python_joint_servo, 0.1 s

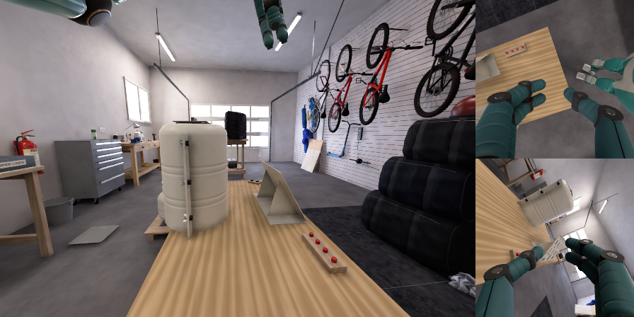R joints 58 49 -53 43 -9 74 89, 603 -209 900, 25 97 0, 36 -9 93, 30, tips 0 -24 145, 12 23 146, -12 23 147. L joints 113 69 -52 99 116 -104 84, 430 155 1223, 11 -22 -97, -95 -31 -4, 25, tips 0 22 145, 12 -21 147, -12 -20 147. Torso joints 461. Base. Head 34 9. Camera 183 52 1067, 82 56 -15, 56 -83 0
right.servo_j([1.019, 0.847, -0.920, 0.758, -0.150, 1.285, 1.551])
right.gripper.move(0.030)
right.move_thumb(0.000, -0.024, 0.145)
right.move_index(0.012, 0.023, 0.146)
right.move_middle(-0.012, 0.023, 0.147)
left.servo_j([1.975, 1.196, -0.908, 1.726, 2.025, -1.816, 1.465])
left.gripper.move(0.025)
left.move_thumb(0.000, 0.022, 0.145)
left.move_index(0.012, -0.021, 0.147)
left.move_middle(-0.012, -0.020, 0.147)
torso.move(0.461)
base.move(0.000, 0.000, 0.000)
head.move(0.599, 0.155)

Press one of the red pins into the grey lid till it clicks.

right.move_thumb(0.000, -0.025, 0.145)
right.move_index(0.012, 0.023, 0.147)
right.move_middle(-0.012, 0.022, 0.147)
left.servo_j([1.974, 1.196, -0.908, 1.725, 2.025, -1.817, 1.464])
left.move_middle(-0.012, -0.021, 0.147)
base.move(0.029, -0.033, 0.039)
head.move(0.598, 0.155)
